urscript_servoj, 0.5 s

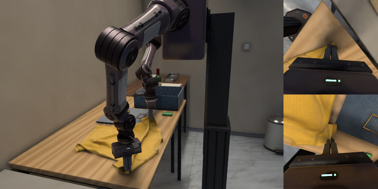R joints 63 36 -121 111 -51 -36 -49, 256 -132 851, 0 0 -100, 45 -89 0, 3. L joints 41 68 -106 106 -30 -31 63, 231 308 802, 0 0 -100, 76 64 0, 2. Torso joints 900. Base. Camera -80 1010 1333, 31 -91 -27, -95 -31 -4
servoj([1.1057, 0.6308, -2.1065, 1.9337, -0.8893, -0.6238, -0.8486]) # right
rq_move(248) # right
servoj([0.7150, 1.1904, -1.8507, 1.8486, -0.5237, -0.5336, 1.0987]) # left
rq_move(250) # left
set_torso([0.900])
set_base([0.000, 0.000, 0.0000])

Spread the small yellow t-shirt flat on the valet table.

servoj([1.1069, 0.6230, -2.0915, 1.9489, -0.9203, -0.6288, -0.8006]) # right
rq_move(254) # right
servoj([0.7137, 1.1854, -1.8496, 1.8499, -0.5293, -0.5417, 1.1043]) # left
rq_move(255) # left
set_base([0.000, 0.000, -0.0001])
